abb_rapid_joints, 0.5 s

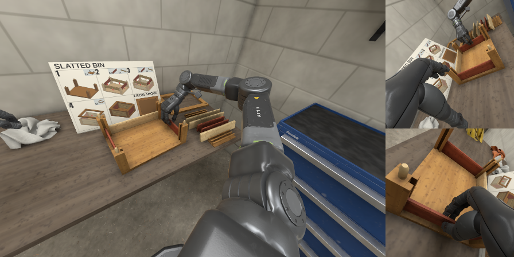R joints -51 110 45 71 144 -75 -85, 478 -459 57, -5 3 -100, 31 95 2, 4, tips 15 36 124, 23 55 125, 6 56 125, -10 43 56, -22 42 51. L joints 88 21 -45 69 105 -82 -44, 578 21 213, 1 -35 -94, -2 94 -35, 96, tips 15 12 123, 21 -106 124, 4 -106 125, -13 -107 122, -28 -104 102. Torso joints 185. Base. Head -54 36. Camera 125 -74 476, 37 -66 -65, -80 -58 13
T_ROB_R: MoveAbsJ [-50.9,110.2,45.3,70.9,143.9,-74.9,-85.0], vmax, fine, tool0;
T_ROB_R: g_MoveTo 4.3;
T_ROB_R: Set_thumb [15.1,36.4,124.2];
T_ROB_R: Set_index [23.0,55.0,124.8];
T_ROB_R: Set_middle [5.9,56.3,124.9];
T_ROB_R: Set_ring [-9.9,43.0,56.0];
T_ROB_R: Set_little [-22.0,42.1,50.5];
T_ROB_L: MoveAbsJ [87.6,21.0,-45.4,68.9,104.9,-81.5,-43.6], vmax, fine, tool0;
T_ROB_L: g_MoveTo 96.0;
T_ROB_L: Set_thumb [15.1,12.0,123.1];
T_ROB_L: Set_index [21.1,-105.7,124.2];
T_ROB_L: Set_middle [4.0,-106.2,125.3];
T_ROB_L: Set_ring [-12.5,-106.9,121.6];
T_ROB_L: Set_little [-28.1,-104.4,102.2];
Set_torso [185.2];
Set_base [0.0,0.0,0.0];
Set_head [-54.5,35.5];

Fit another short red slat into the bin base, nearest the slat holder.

T_ROB_R: MoveAbsJ [-51.2,110.4,45.3,70.7,144.1,-74.6,-85.2], vmax, fine, tool0;
T_ROB_R: g_MoveTo 0.0;
T_ROB_R: Set_thumb [18.7,51.5,119.2];
T_ROB_R: Set_index [22.4,48.8,122.8];
T_ROB_R: Set_middle [5.5,49.5,121.8];
T_ROB_R: Set_ring [-10.1,42.4,55.9];
T_ROB_R: Set_little [-21.3,41.2,50.9];
T_ROB_L: MoveAbsJ [87.7,20.9,-45.4,68.8,104.9,-81.5,-43.7], vmax, fine, tool0;
Set_base [0.2,0.2,0.0];
Set_head [-54.4,35.5];
